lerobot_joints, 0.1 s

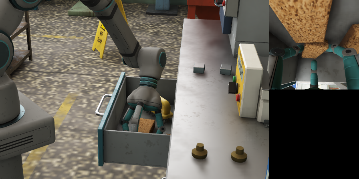R joints -12 41 36 67 -14 71 106, 479 -39 688, -49 -34 -80, 17 -94 30, 64, tips 0 -46 179, 40 24 179, -28 16 175. Camera -320 -1046 1444, 56 72 -41, 79 -61 1
{"j1.pos": -11.8, "j2.pos": 41.0, "j3.pos": 35.8, "j4.pos": 67.4, "j5.pos": -14.3, "j6.pos": 70.7, "j7.pos": 105.7, "grip.pos": 35, "thumb_x.pos": 0.0, "thumb_y.pos": -45.9, "thumb_z.pos": 178.7, "index_x.pos": 40.1, "index_y.pos": 24.0, "index_z.pos": 179.1, "middle_x.pos": -28.0, "middle_y.pos": 16.1, "middle_z.pos": 175.4}

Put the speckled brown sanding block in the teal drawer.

{"j1.pos": -11.8, "j2.pos": 40.7, "j3.pos": 35.8, "j4.pos": 67.5, "j5.pos": -14.3, "j6.pos": 70.9, "j7.pos": 105.7, "grip.pos": 37, "thumb_x.pos": 0.0, "thumb_y.pos": -48.9, "thumb_z.pos": 178.7, "index_x.pos": 43.1, "index_y.pos": 25.0, "index_z.pos": 179.1, "middle_x.pos": -31.0, "middle_y.pos": 18.1, "middle_z.pos": 175.4}
